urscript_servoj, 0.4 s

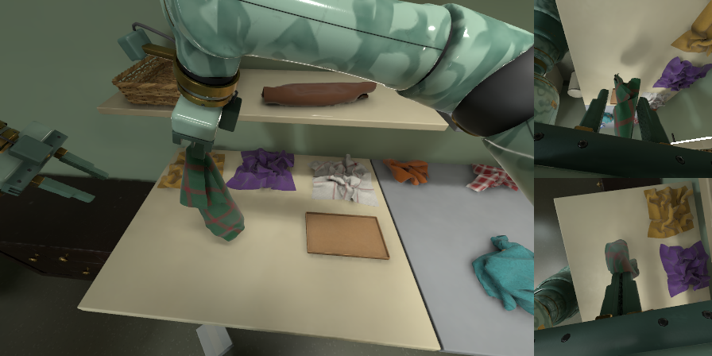R joints 108 -1 -78 92 120 -98 32, 400 147 1190, 19 34 -92, 98 2 21, 2. L joints 77 95 -68 113 150 -87 -52, 372 368 1107, 15 -58 -80, 98 0 18, 40. Torso joints 368. Base. Head 6 46. Camera 136 8 1406, 69 7 -72, 10 -100 0
servoj([1.8859, -0.0162, -1.3650, 1.6016, 2.0992, -1.7122, 0.5551]) # right
rq_move(249) # right
servoj([1.3506, 1.6530, -1.1842, 1.9809, 2.6117, -1.5237, -0.9138]) # left
rq_move(162) # left
set_torso([0.368])
set_base([0.000, 0.000, 0.0000])
set_head([0.0981, 0.7999])

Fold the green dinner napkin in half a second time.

rq_move(243) # right
